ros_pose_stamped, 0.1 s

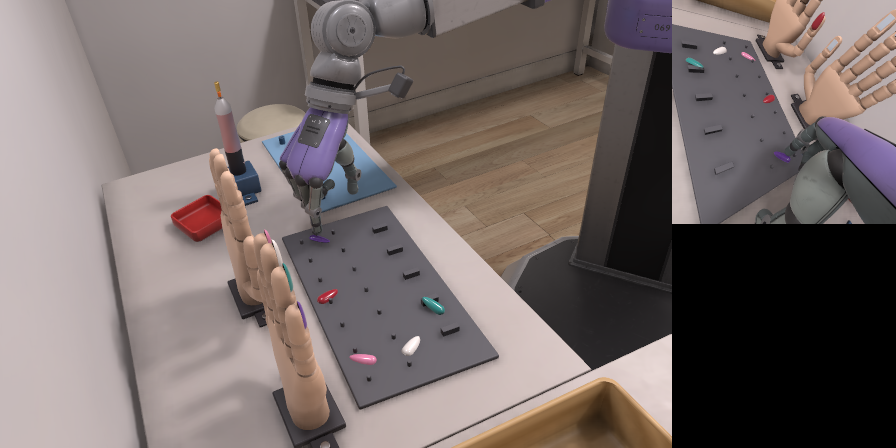R 604 -350 840, -17 1 -98, 98 -9 -17, 43, tips 15 5 121, 15 90 121, 6 37 87, -8 31 79, -18 32 70. Base. Camera 1126 35 1312, -64 -47 -61, -52 85 -11
pose: {position: {x: 0.6041, y: -0.3498, z: 0.8403}, orientation: {x: -0.736, y: -0.671, z: 0.060, w: 0.063}}
gripper: {position: 0.0432}
thumb: {thumb_x: 0.0150, thumb_y: 0.0050, thumb_z: 0.1213}
index: {index_x: 0.0149, index_y: 0.0897, index_z: 0.1209}
middle: {middle_x: 0.0063, middle_y: 0.0367, middle_z: 0.0872}
ring: {ring_x: -0.0083, ring_y: 0.0314, ring_z: 0.0787}
little: {little_x: -0.0179, little_y: 0.0321, little_z: 0.0704}
base: {forward: 0.0000, left: 0.0000, turn_left: 0.000}

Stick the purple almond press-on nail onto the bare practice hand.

pose: {position: {x: 0.6046, y: -0.3499, z: 0.8305}, orientation: {x: -0.736, y: -0.671, z: 0.060, w: 0.063}}
gripper: {position: 0.0429}
thumb: {thumb_x: 0.0151, thumb_y: 0.0049, thumb_z: 0.1213}
index: {index_x: 0.0150, index_y: 0.0899, index_z: 0.1209}
middle: {middle_x: 0.0055, middle_y: 0.0364, middle_z: 0.0869}
ring: {ring_x: -0.0081, ring_y: 0.0315, ring_z: 0.0783}
little: {little_x: -0.0181, little_y: 0.0328, little_z: 0.0703}
base: {forward: 0.0002, left: 0.0001, turn_left: 0.000}
